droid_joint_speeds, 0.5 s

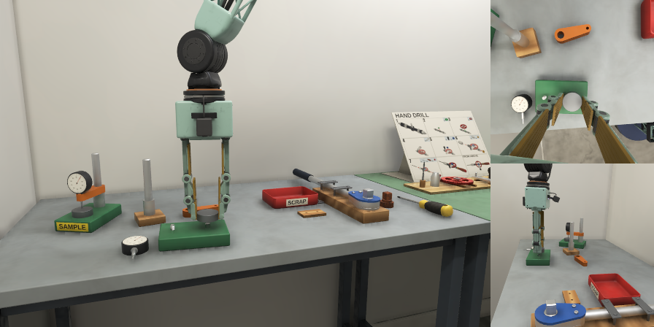R joints 35 50 97 0 33 -113, 700 -471 78, 0 0 -100, -98 21 0, 48. Torso joints 224. Camera 835 293 317, -28 -94 -18, -96 29 -1

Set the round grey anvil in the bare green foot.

[0.00, 0.04, 0.00, 0.00, -0.03, 0.00, 0.78, 0.000]
